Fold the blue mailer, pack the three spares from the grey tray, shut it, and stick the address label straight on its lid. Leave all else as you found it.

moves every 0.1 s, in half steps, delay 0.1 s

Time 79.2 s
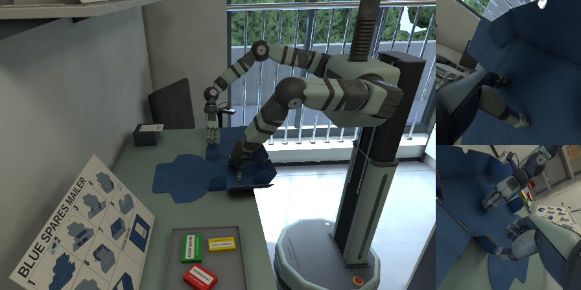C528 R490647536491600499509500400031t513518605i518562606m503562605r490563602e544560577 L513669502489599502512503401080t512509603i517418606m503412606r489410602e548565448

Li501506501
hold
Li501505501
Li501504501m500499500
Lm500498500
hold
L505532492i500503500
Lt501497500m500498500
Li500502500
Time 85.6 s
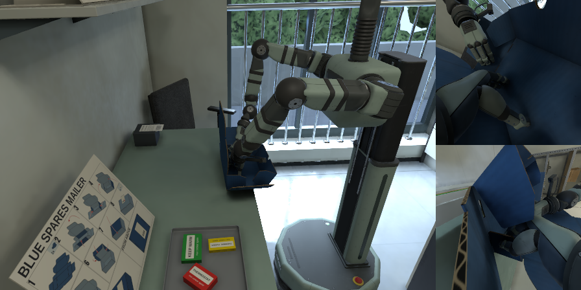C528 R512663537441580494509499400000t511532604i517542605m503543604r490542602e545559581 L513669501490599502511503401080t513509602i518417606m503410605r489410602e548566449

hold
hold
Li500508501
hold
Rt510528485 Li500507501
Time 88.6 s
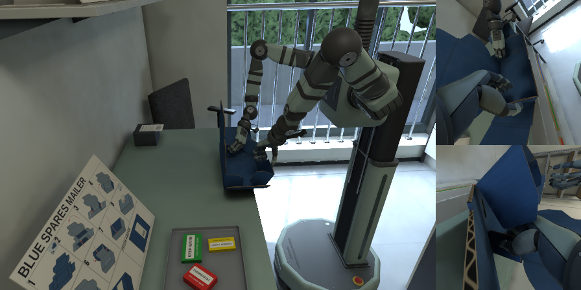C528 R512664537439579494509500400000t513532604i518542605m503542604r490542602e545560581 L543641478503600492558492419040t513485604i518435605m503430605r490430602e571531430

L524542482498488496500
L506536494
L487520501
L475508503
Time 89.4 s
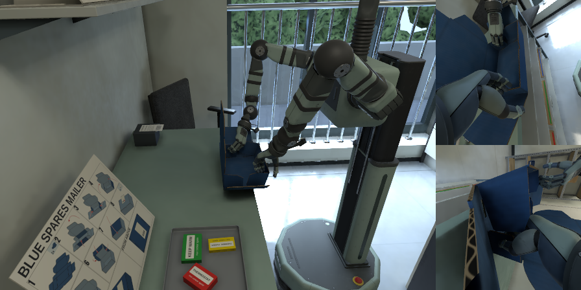C528 R512664537439579494509500400000t514532604i518542605m503542604r490542602e545560581 L540650474506600492564490424046t513490604i518431605m503433604r490430602e567538428

R503506502499500513500 L485516497m500496502
R504506500498500522500 L498512499m500495502
R506506502498500529500 Lm500495503
R506508502497500531500 Lm500494503
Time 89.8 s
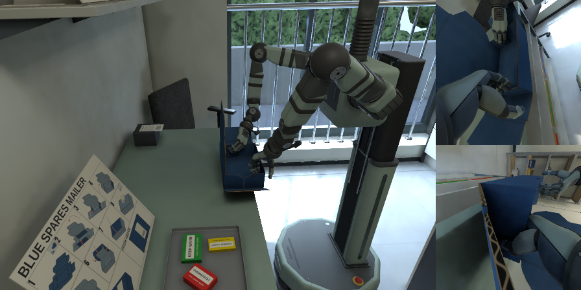C528 R512664537430571493509499400000t514532604i518542605m503543604r490542602e544563583 L537651474505600492564491424046t513491604i518431605m503432604r490430602e565539428

R506508502497500531500
R504508500499500528500 L505502496
R503508502500500519500 L504468493501502498500
Rt507528485m501495497 L503432485508502503500e554460464
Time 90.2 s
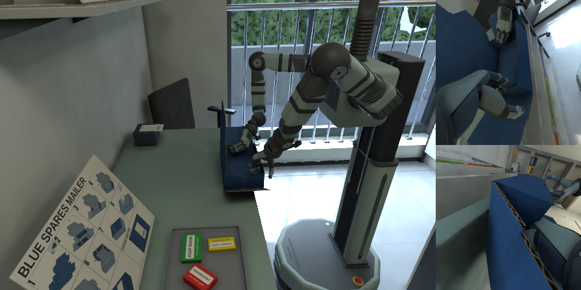C528 R512663536417555492509499400000t514533604i518542605m503543604r490542602e544573587 L537650474505600492564490424048t513491604i518431605m503428606r490430602e566539428

L497430460525506516500m500502499e588494402
L493452434544510528500m500503499e607550357
L491472418555512536500m500503499e612588360
L488482416556512539500e602604390
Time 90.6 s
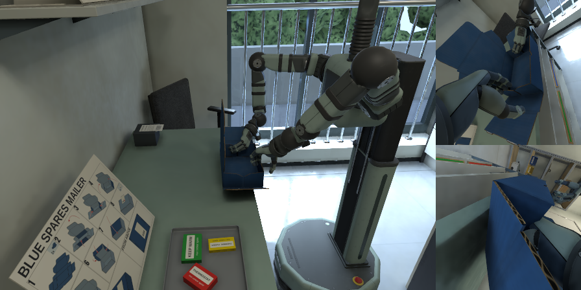C528 R512663537417555492509499400000t514533604i518542606m503543604r490542602e544574587 L536638464491598515560518422048t513491604i518431605m503429606r490430602e583539410

Rt506527486i498480490 L489486421554512538500
L490490427553512537500
L495500437539510528500
L499508447525506516500
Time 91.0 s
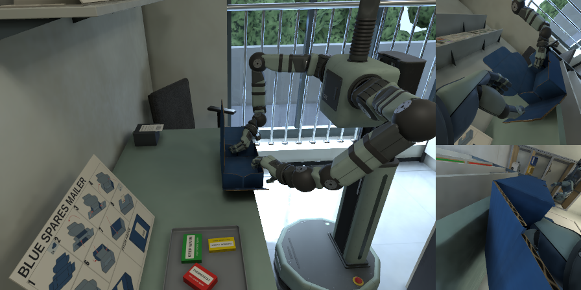C528 R512663536417555492509499400000t514533604i517543606m503543604r490542602e544574587 L533635448469579553542561433047t513491604i518431605m503430605r490430602e602562391

L499510457517504511500
L498510458515502510500
L500508467513502509500
L503504485
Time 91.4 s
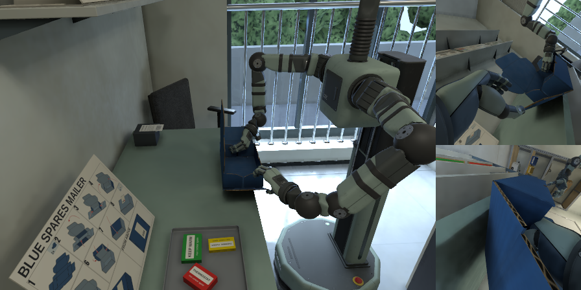C528 R512663536417555492509499400000t514533604i517542606m503543604r490542602e544574587 L532637438464569563534573440047t513491604i518431605m503430605r490430602e605575389

hold
hold
hold
hold
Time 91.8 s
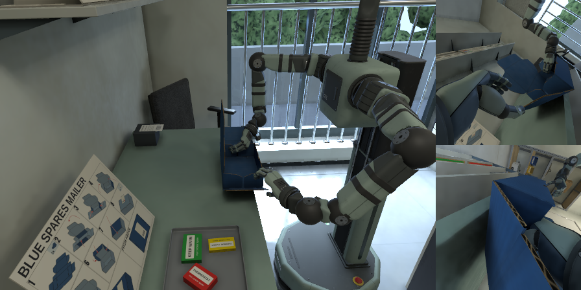C528 R512663536417555492509499400000t514533604i517542606m503543604r490542602e544574587 L533637437464567565533574442047t513491604i518431605m503430605r490430602e604578389

hold
L502498504
L504498505
hold
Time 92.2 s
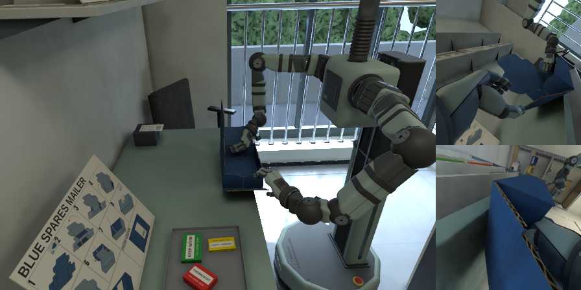C528 R512663536417555492509499400000t514533604i517542606m503543604r490542602e544574587 L533637437464567565533574442047t513491604i518431605m503430605r490430602e604577389

hold
Rt505526486m500494497r501495497
R501510506500500504500 L499500502
R500508507501504503500 L492518497500502500500e464512508
R497506508502508501500 L485542490500506500500
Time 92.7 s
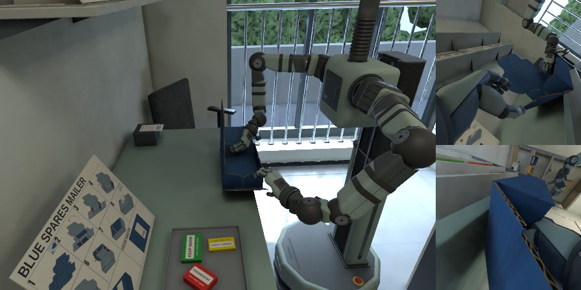C528 R512663537417555493508499400000t513533604i517542606m502542604r490542602e544574587 L533638437464567565533574442047t513491604i518431605m503430605r490430602e604577389

R497506508500508500500 L479558489500506500500
L477562488500506500500
R500504504500502504500 L482562491500506500500
L492550509
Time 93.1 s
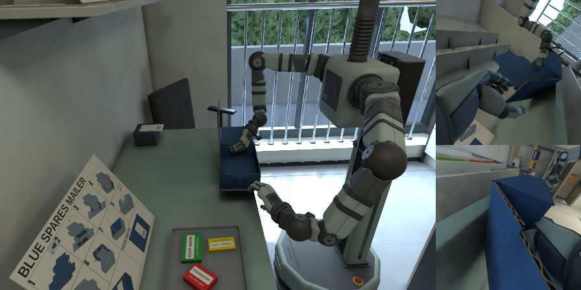C528 R512663537418557497504500400000t513533604i517542606m502542604r490542602e544573587 L528650434467567566530574440047t513491604i518431605m503430605r490430602e593589394

L499532528
L501524546
L500520555502502501500
R501506503 L492496557506512502500
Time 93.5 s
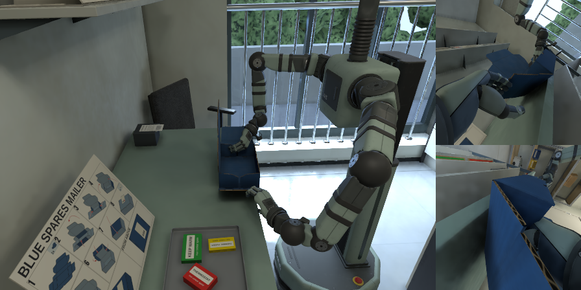C528 R512663537417556497503500400000t513533604i517542606m502542604r490542602e544574587 L527657441468567567529574440047t513491604i518431605m503430605r490430602e588597398

L482472553511524505500
L481460552513528506500e476528525
L484462554509526504500e481520519
Rt505526487i498479489m502493496r500496498 L486462558506524502500e479502515
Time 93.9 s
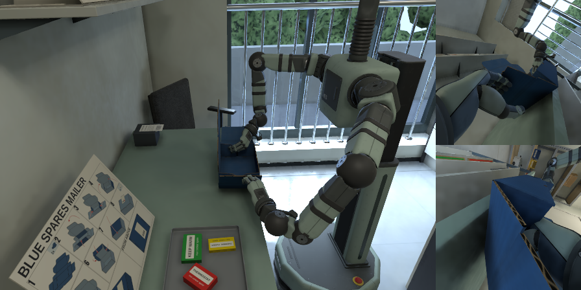C528 R512663537417556497503499400000t513533604i517542606m502542604r490541602e544574587 L523652452477560577517580442047t513491604i518431605m503431605r490430602e583601402

L490466560502522501500
L491472566497520501500
L495482566494516498500
Rm500494497 L496494564491514499500i500499500
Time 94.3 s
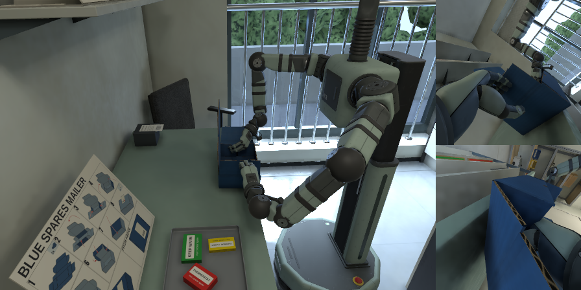C528 R512663537417556497503499400000t514533604i518542606m504542604r489541602e544574587 L521646465490560579508580441047t513491604i518431605m503431605r490430602e577598406

L500508559488512500500
L500522555487510499500
L503530547482506498500i500499500
L502528537474504500500
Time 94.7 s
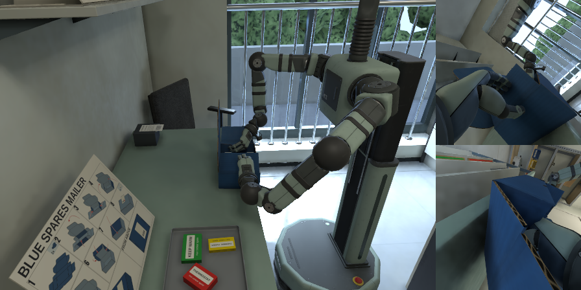C528 R512663537417556497503499400000t514532604i518542606m505542605r489541602e544574587 L521648477497566575503575434048t513491604i518429605m503431605r490430602e569593411

L503518525467502500500
L502512518462500499500i500501500
L503510514460500500500
L502508511458500499500
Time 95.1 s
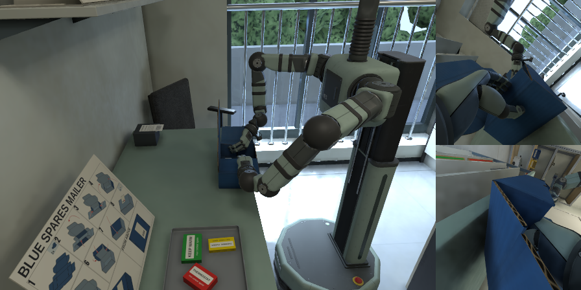C528 R512663537417556497503499400000t514532604i518542606m505542605r489541602e544574587 L521653481498582557503557418048t513491604i518430605m503431605r490430602e562580416

L502508511459500497500
L500510512459500497500
L501512510462500499500
L501508506477500499500
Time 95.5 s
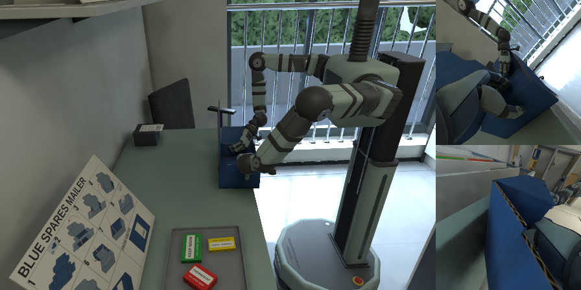C528 R512663537417556497503499400000t514532604i518542606m505542605r489541602e544574587 L521655482498595530504530405048t513491604i518430605m503430605r490430602e558564424

hold
hold
hold
hold
